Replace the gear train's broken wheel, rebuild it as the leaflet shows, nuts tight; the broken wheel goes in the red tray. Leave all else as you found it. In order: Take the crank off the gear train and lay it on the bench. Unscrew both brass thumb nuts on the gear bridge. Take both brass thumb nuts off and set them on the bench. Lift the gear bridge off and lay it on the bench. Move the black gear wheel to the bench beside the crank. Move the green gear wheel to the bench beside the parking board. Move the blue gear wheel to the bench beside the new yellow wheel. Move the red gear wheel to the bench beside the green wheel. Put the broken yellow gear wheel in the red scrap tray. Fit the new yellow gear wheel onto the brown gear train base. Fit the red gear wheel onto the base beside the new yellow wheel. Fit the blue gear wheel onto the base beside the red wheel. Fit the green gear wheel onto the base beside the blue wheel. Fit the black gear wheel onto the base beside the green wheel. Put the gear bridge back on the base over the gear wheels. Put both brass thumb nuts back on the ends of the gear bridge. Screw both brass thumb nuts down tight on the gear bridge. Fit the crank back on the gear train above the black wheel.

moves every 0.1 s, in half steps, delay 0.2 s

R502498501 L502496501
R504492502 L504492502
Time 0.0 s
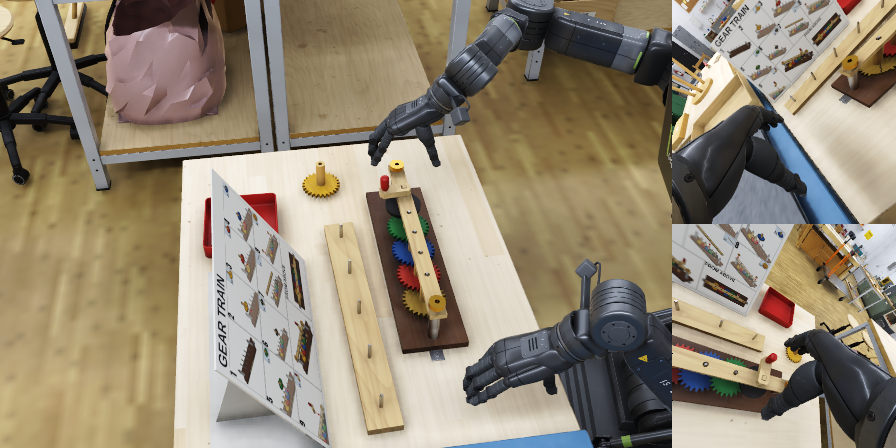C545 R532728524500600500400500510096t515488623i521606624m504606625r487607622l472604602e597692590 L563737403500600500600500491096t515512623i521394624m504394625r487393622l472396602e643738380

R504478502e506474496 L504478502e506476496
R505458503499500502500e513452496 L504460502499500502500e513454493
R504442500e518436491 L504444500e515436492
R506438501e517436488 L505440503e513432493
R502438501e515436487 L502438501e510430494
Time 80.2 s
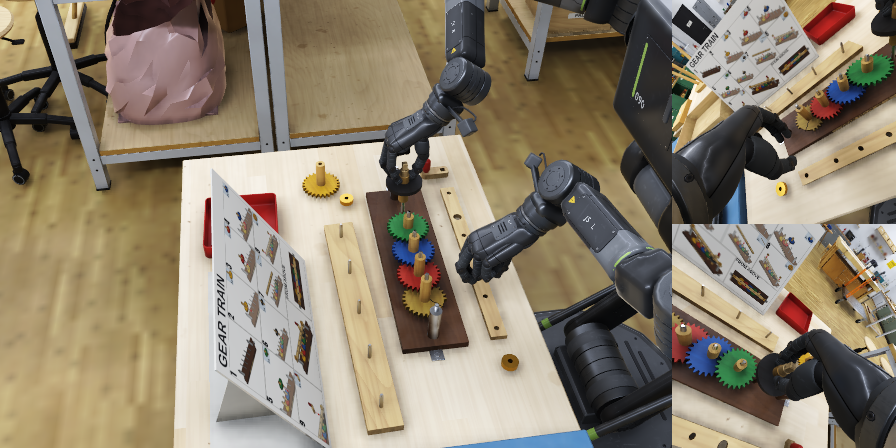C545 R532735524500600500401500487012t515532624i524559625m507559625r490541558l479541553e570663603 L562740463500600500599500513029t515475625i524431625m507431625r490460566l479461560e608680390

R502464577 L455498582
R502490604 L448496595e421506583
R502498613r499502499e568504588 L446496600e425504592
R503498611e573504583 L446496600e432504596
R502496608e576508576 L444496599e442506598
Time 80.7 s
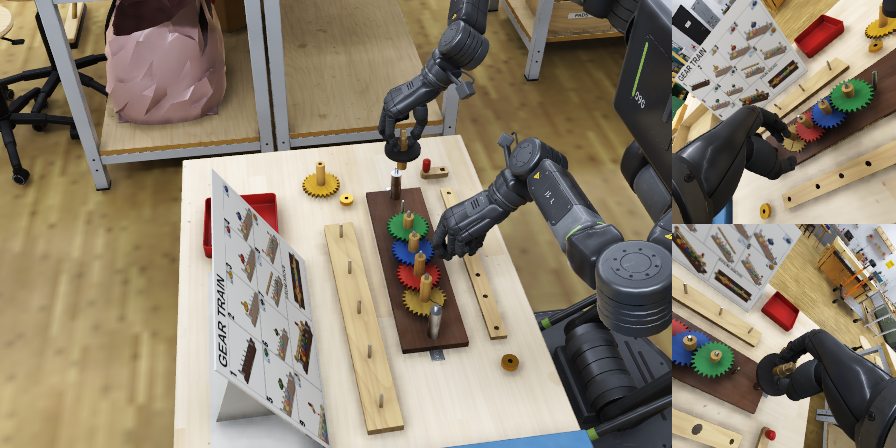C545 R532727542500600500401500487012t515532624i524559625m507559625r490542556l478542551e581661620 L551741482500600500599500513029t515475625i524431625m507431625r490460566l479461560e591682407

R503502606 L446498596e450506600
R501504606 L445498598e457504599
R501524588 L453504586
R501550561 L463512564
R503574530 L477514538
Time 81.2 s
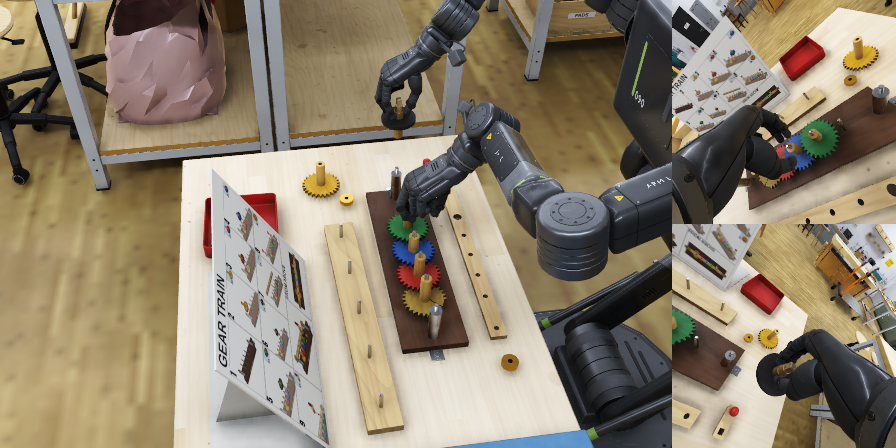C545 R531729568500600499401499487012t515532624i524559625m507559625r490543556l478542551e599664636 L537741506501600499599500513029t515475625i524431625m507431625r490460566l479461560e579683431

R502584510
R503580499e481522488 L499502502
R502570496
R503548499
R503524499
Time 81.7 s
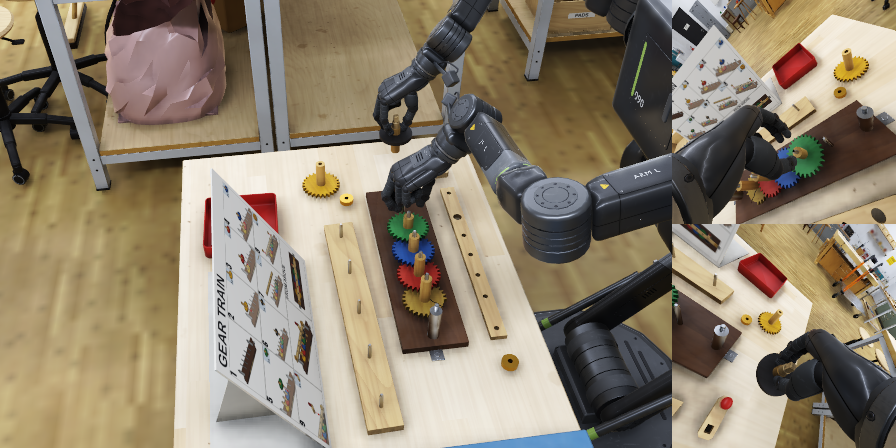C545 R531748572500600500401500487012t515532624i524559625m507559625r490543556l478542551e598670636 L534743511500600500599500513029t515475625i524431625m507431625r490460566l479461560e578685437

R503504499
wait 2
L502498496
hold
R500496496 L502498496
L502498496
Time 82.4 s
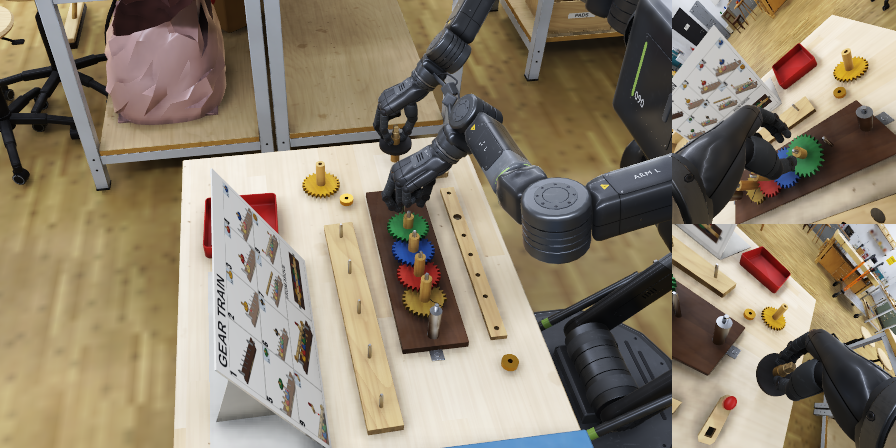C545 R531751572500600500401500487012t515532624i524559625m507559625r490543556l478542551e598672636 L534743511500600500599500513029t515475625i524431625m507431625r490460566l479461560e578685437

hold
hold
hold
R503510499499500502500 L501512498
R504524500498500504500 L503526499
R504528500 L503538499
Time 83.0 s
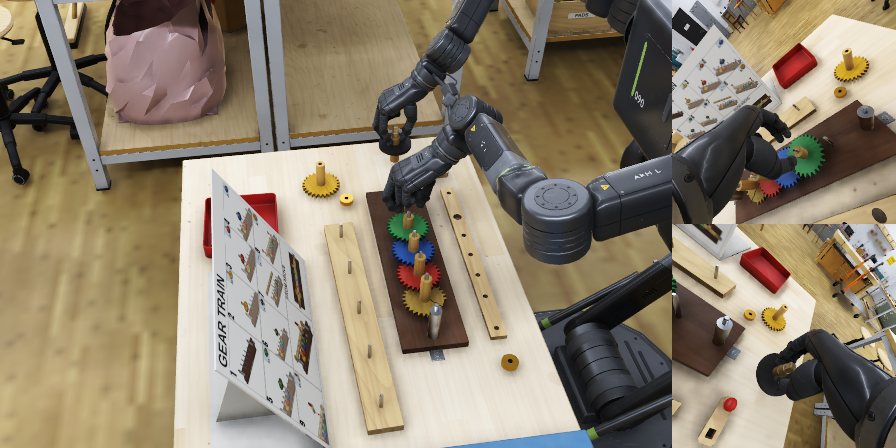C545 R531752572499600499401499487012t515532624i524559625m507559625r490543556l478542551e597672635 L534744510500600500599500513029t515475625i524431625m507431625r490460566l479461560e578686436

R503522499 L503538499
L504540497
R503502499 L504534497e503514504
R503498499 L503522499
hold
